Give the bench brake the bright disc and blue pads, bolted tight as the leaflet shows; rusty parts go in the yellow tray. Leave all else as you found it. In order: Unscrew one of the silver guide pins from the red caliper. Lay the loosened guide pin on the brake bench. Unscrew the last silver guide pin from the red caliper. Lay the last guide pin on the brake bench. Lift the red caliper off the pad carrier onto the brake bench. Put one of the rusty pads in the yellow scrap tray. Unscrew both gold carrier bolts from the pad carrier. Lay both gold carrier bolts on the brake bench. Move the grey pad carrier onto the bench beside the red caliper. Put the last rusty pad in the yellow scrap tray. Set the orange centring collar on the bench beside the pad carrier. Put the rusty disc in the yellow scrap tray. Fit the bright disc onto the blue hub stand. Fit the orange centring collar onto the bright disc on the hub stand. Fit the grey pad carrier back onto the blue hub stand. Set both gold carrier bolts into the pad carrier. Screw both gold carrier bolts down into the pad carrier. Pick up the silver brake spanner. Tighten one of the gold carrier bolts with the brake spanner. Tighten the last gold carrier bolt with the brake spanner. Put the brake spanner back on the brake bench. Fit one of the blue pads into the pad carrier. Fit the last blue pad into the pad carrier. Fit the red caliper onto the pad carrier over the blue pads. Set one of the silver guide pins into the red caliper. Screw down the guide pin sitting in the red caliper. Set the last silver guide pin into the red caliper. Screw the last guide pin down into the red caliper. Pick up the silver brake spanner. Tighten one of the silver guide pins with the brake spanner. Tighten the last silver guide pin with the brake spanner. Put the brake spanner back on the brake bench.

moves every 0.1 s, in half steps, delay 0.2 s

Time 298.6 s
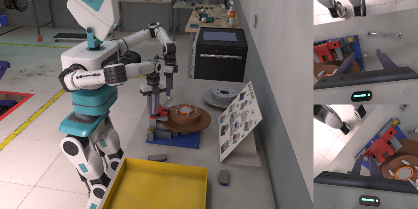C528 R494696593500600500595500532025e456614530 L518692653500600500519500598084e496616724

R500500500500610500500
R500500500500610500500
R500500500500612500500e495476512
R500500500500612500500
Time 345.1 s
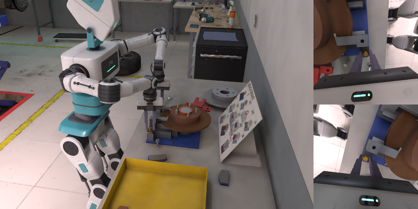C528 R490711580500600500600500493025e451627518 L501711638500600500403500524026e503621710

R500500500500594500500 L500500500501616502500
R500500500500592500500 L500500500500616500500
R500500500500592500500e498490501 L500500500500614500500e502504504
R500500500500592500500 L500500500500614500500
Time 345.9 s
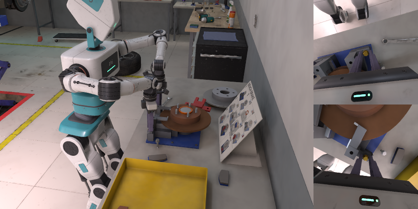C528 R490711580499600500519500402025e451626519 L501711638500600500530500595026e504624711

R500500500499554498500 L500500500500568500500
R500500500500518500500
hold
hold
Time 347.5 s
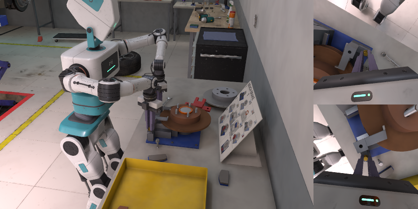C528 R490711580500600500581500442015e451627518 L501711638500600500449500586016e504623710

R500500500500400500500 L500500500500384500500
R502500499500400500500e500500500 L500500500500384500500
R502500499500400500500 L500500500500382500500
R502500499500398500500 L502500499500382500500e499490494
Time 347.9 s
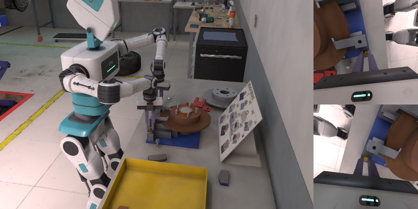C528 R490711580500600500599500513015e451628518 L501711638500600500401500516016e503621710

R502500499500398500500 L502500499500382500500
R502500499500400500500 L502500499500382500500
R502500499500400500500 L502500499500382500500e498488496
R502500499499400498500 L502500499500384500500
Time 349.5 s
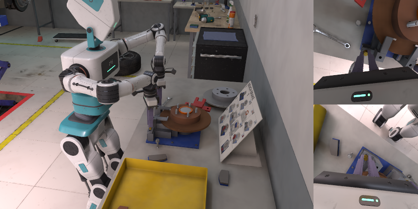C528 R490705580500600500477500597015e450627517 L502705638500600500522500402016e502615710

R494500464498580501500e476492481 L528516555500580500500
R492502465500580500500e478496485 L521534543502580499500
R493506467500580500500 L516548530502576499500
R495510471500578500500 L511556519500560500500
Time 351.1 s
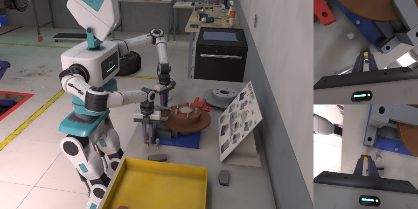C528 R487720562500600499599500487015e439632508 L510723655500600500428500430016e499627724

R500510500
R500506500
R500502500501500502512
hold
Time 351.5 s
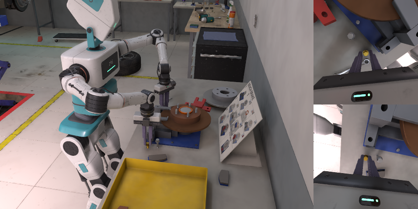C528 R487723562500600499599500487015e440633508 L510723655500600500428500430028e499627724

R500502500500500500500
hold
hold
hold
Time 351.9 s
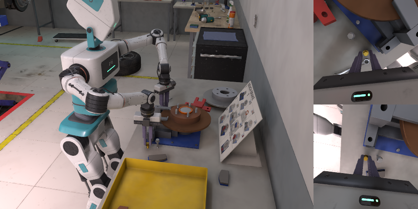C528 R487723562500600500599500487015e440633508 L510723655500600500428500430028e499627724

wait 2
R500472500 L500480500
R501444506502500499510 L499454498500504500507e493476504
R509428538506502499500 L495426487498528501500e489462506
R517424573509506500520e531462528 L491408475494556501515
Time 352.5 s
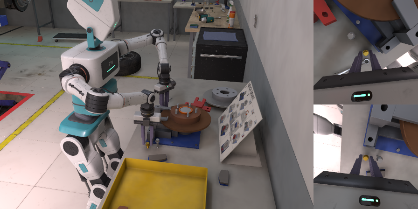C528 R487721562500600500599500487027e439632508 L510721655500600500428500430028e499626724

R522422591511508499500 L484414458491574500500
R522428591511508499523 L478432443493580499507
R517456573508506498500 L471462422492580498500
R513484552506502499500 L468486413492574498500
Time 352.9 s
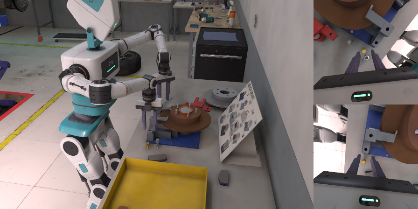C528 R490706573501600504599500484040e444625513 L509705651500600496412498453043e497619725

R508496527 L472498428492554498500
R503500510 L483500452495534498500e512496464
L492500477497518499500
L498500492497506499503
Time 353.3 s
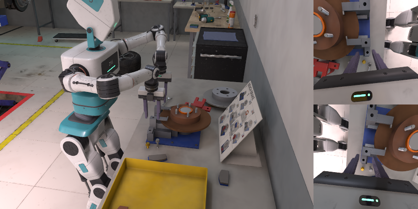C528 R493698587502600510598500481052e450623519 L502698633498600491401499512050e502618713

hold
hold
R499500498
hold
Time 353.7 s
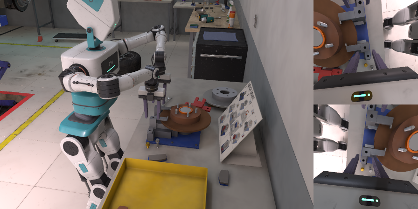C528 R493698588502599510598500481052e450623519 L501698630498599489402500520050e502617711

hold
hold
R500510500 L501510502
R500522500500502500500 L501524502502500499500
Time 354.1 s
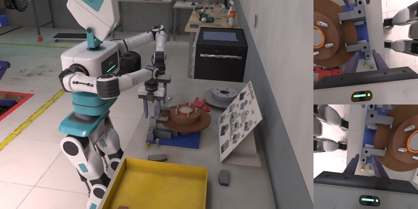C528 R493698588502599510598500481052e450623519 L501698630498599489402500520053e502617711

R500538500 L498538501
R500546500 L500546500
R500550500 L500550500
R501546502 L500546500
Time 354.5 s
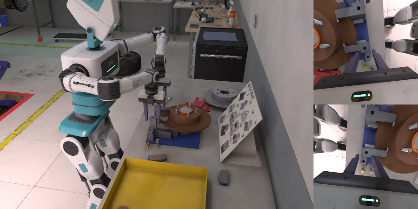C528 R493704587502599510598500480052e451625519 L501704630498599490402500520053e503619710

R500528500 L500530500
R500510500
hold
hold
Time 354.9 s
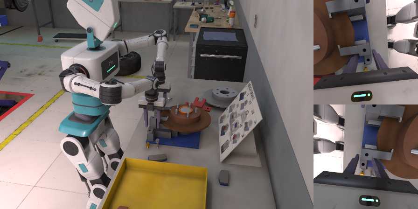C528 R493712588502599510598500480052e452629519 L501712630498599490402500520053e504624709

R500500500500500500460 L500500500500498500460
R500500500500500500460 L500500500500498500460
R500498500500500500460 L500500500500500500460
R500498500500500500460
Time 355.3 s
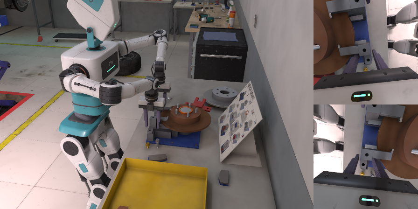C528 R493712588502599510598500480052e452630519 L501712630498599490402500519053e504624709

R500498500500500500490 L500500500500500500460
R500498500500500500490 L500500500500500500490
R500498500500500500490 L500500500500500500490
L500500500500500500490
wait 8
R500496500 L500498500
R496494502 L496496502
R480492504e492486493 L480496504
R459492509 L459494509
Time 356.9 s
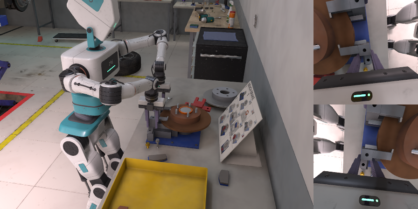C528 R493712588502599510598500480035e452630519 L501712630498599490402500519036e504624709

R442492511 L440494512e496486502
R432494514 L432494514e496484497
R424492514 L424494514e498486496
R422484515 L422486515e499484494
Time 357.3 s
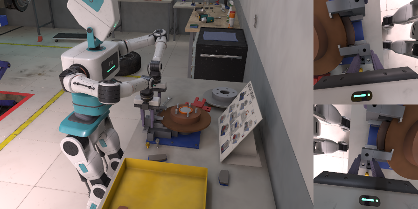C528 R485712589501600510598501480035e450628517 L493712632498599490402500519036e504623710

R449446512 L449450512e491468505
R484408504 L484412504e483454514
R500406500 L501408502e480456518
R503426501 L501428502e483466511
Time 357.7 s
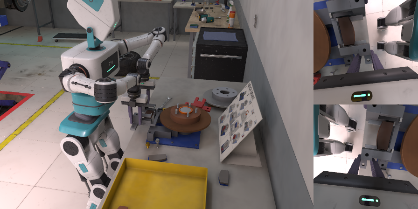C528 R470707592502600510598500480035e447624515 L479707634498599490402500519036e503619710

R500458500 L500460500e491480505
Le497492499
hold
hold
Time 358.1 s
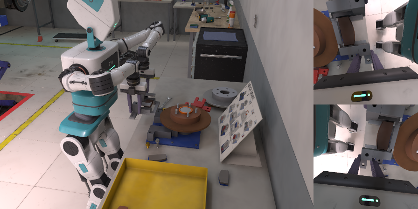C528 R470693592501600510598501480035e444617515 L479693635498599490402500519036e500612713

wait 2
R501496502503500496500
hold
L500496500
hold
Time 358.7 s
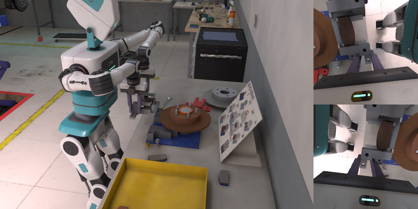C528 R470692592502600510598500480035e444617515 L479693635498599490402500519036e500612713

hold
B501500503
B503500513
B507500527
L501498502 B510500541
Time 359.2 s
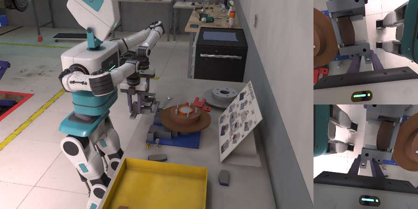C528 R471692592502599510598500480035e444617515 L479692635498600490402500519036e500612713

B513501553
B516501562
R502494504503498496500 L499496503 B518501568
B518501572
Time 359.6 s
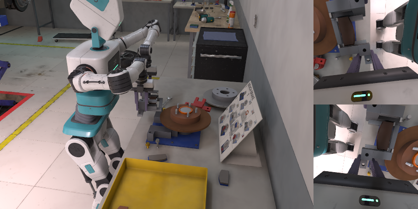C528 R480692601500599510600500494035e462617520 L483692644499599490400500505036e494612723

B518501573
B518501570
B516501565
B514501557
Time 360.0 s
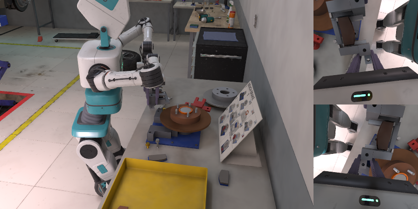C528 R492692616499599510599500514035e493617534 L486692658501600490401500485036e480612739

B512501547
B509501534
R499496498 B505500520
hold
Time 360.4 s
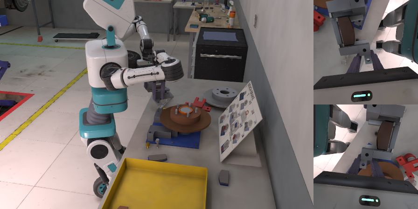C528 R501692632497599510595500532035e515617550 L487692673503599491406500467036e467612750

R498494496 L500496496500502500500
hold
L500498500
hold
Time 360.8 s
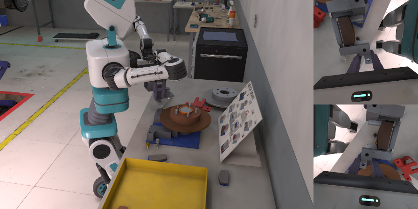C528 R502692633496599510594500534035e519617554 L487692674503600491406500466036e464612752

hold
hold
R503496514504504498500 L511496517500506500500
R508496532504512498500 L526496538500514500500
R513496552504518498500 L542498561500520500500
